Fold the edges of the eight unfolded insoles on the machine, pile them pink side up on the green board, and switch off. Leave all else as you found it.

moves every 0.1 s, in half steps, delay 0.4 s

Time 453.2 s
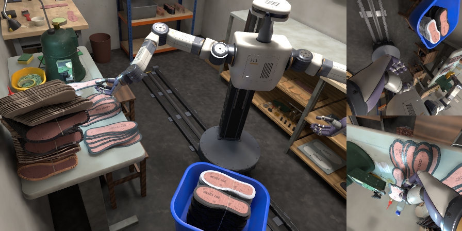C541 R419698535400497504497600507000t515537624i521551625m504551625r488547622l473549609e494655600 L684699481410497544508401509040t515481625i521426625m504426625r488425622l472423609e765675538

hold
hold
R475500498499500504500
R449502493500500506500
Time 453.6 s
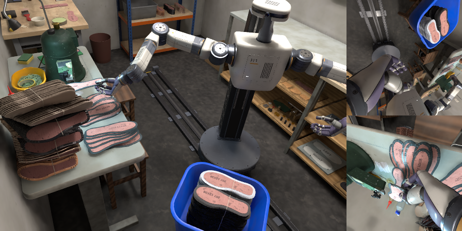C541 R419698535400497504497600507000t515537624i521551625m504551625r488547622l473549609e494655600 L684699481410497544508401509040t515481625i521426625m504426625r488425622l472423609e765675538

R436504490499500508500
R436504490499500508500
R436502490499500508500
R437500493499500508500
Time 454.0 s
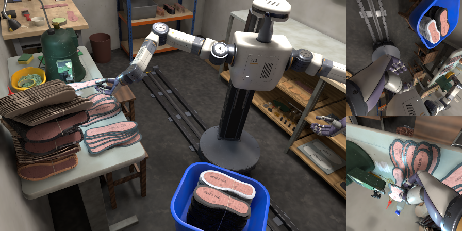C541 R418698534400496504496600507000t515537624i521551625m504551625r488547622l473549609e494655600 L684699481410497544508401509040t515481625i521426625m504426625r488425622l472423609e765675538

R438500491499500508500
R438502491499500508500
R437502487
R437500487499500504500
